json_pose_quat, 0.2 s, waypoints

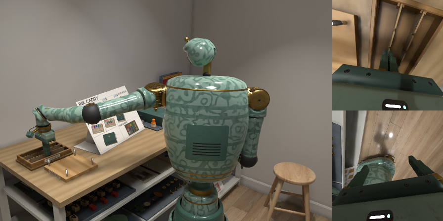R 351 -216 656, 0 0 -100, 0 -100 0, 110. L 1 774 875, 0 0 -100, 58 82 0, 2. Base. Camera -1315 119 1573, 95 5 -32, 6 -100 2
{"right": {"position": [0.351, -0.216, 0.656], "rotation": [0.000, 1.000, 0.000, -0.002], "gripper": 0.110}, "left": {"position": [0.001, 0.774, 0.875], "rotation": [0.001, 0.304, 0.953, -0.001], "gripper": 0.002}, "base": [0.000, 0.000, 0.000]}

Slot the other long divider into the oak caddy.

{"right": {"rotation": [0.000, 1.000, 0.000, 0.000]}, "left": {"position": [0.001, 0.774, 0.874], "rotation": [-0.001, 0.304, 0.953, -0.001], "gripper": 0.014}}
